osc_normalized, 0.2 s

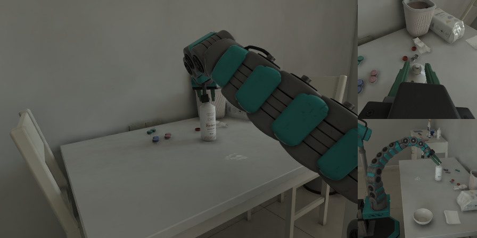R 630 -34 917, 60 -54 -59, -67 -74 0, 34. Camera -62 498 1055, 84 -49 -24, -51 -86 -6

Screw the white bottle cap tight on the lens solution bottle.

[-0.001, -0.001, 0.004, -0.006, 0.006, 0.345, 0.15]
